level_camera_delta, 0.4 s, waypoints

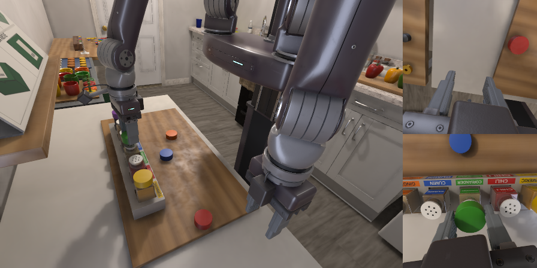R -186 344 474, 0 100 0, 60 0 -80, 46. L 141 332 216, 0 100 0, -47 0 88, 47. Base. Camera 495, 4 57 82, 100 -7 0

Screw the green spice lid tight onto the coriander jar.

R501500496500491500494 L500500500 B500500500
